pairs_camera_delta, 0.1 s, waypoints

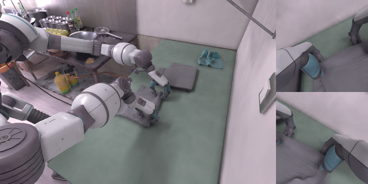R 54 137 831, 13 65 75, 91 22 -35, 38, tips 21 28 153, 30 86 154, 6 86 154. L 132 22 955, 2 81 59, -91 -22 34, 22, tips 23 -40 151, 30 -80 153, 6 -84 153. Base. Camera 697, -5 -73 -68

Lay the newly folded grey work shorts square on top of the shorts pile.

R: position x=-1 y=+0 z=+0 rotation rx=-0.6 ry=+1.2 rz=-0.8 grip=-5 thumb thumb_x=+0 thumb_y=+3 thumb_z=+0 index index_x=+0 index_y=-1 index_z=+0 middle middle_x=+0 middle_y=-3 middle_z=+0 | L: position x=-1 y=+0 z=+2 rotation rx=-0.6 ry=+0.6 rz=-1.2 grip=-16 thumb thumb_x=+0 thumb_y=-4 thumb_z=-1 index index_x=+0 index_y=+3 index_z=-1 middle middle_x=+0 middle_y=+2 middle_z=+0 | base forward=+0 left=+0 turn_left=+0.1
